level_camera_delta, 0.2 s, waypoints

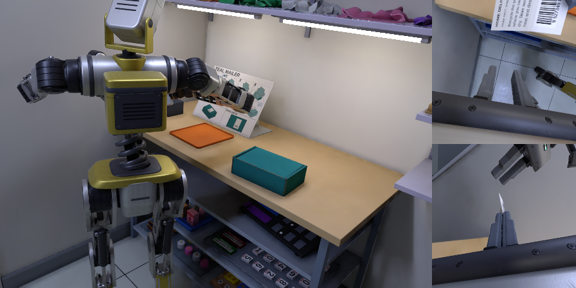R -291 479 1581, -97 25 3, -24 -94 24, 0. L -421 496 1536, 23 94 24, 72 0 -69, 27. Base. Camera 660, 3 40 92, 100 -8 0

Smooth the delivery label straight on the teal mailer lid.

R500500501500500500499 L501500501 B500500460
